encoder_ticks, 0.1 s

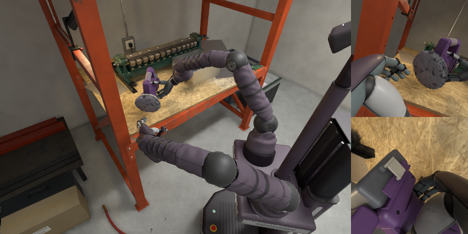R joints -10 29 -43 86 64 33 82, 734 -425 187, 95 32 -4, 3 -21 -98, 83, tips 13 -6 141, 20 90 140, 4 94 140, -12 96 136, -28 90 121. L joints 0 42 18 89 74 29 -59, 632 -133 157, -15 -86 -49, -94 28 -20, 114, tips 15 24 137, 21 -109 141, 4 -109 140, -13 -110 136, -28 -111 118. Torso joints 528. Camera 392 591 922, 13 -72 -68, -99 -17 -1
1932,2379,1556,3023,2771,2426,2977,83,13,-6,141,20,90,140,4,94,140,-12,96,136,-28,90,121,2050,2525,2254,3058,2894,2375,1374,114,15,24,137,21,-109,141,4,-109,140,-13,-110,136,-28,-111,118,528

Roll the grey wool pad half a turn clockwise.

1880,2377,1506,3029,2720,2465,3149,69,11,26,142,21,67,137,4,80,138,-12,89,136,-28,88,121,1938,2631,2197,2905,2768,2389,1503,114,15,24,137,21,-109,141,4,-109,141,-13,-110,136,-28,-111,118,528
